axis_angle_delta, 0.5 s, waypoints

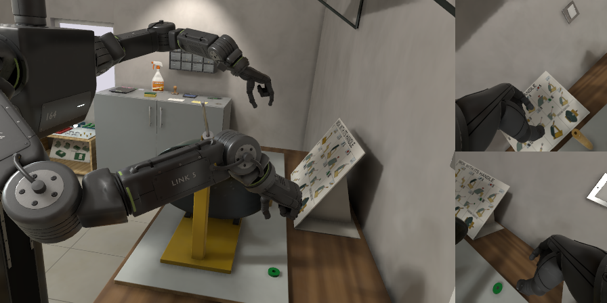R 647 -98 194, 3 32 -95, 98 19 10, 25, tips 13 13 104, 13 65 105, 5 36 63, -8 34 55, -18 33 50. L 573 301 344, 26 -2 -97, -96 8 -26, 20, tips 13 -17 105, 13 -62 105, 5 -37 62, -8 -33 55, -18 -33 50. Base. Camera 602 -727 538, -11 94 -33, 99 15 8

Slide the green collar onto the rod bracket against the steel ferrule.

right position: 0.8 4.1 -14.2; rotation: 0.35 0.79 0.50 8.2; gripper: 2.5; thumb: 0.0 0.0 0.0; index: 0.0 0.0 0.0; middle: 0.0 0.0 0.0; little: 0.0 0.0 0.0
left position: 0.0 0.0 0.0; gripper: 2.0; thumb: 0.0 0.0 0.0; index: 0.0 0.0 0.0; middle: 0.0 0.0 0.0; ring: 0.0 0.0 0.0; little: 0.0 0.0 0.0
base: 0.0 0.0 0.0
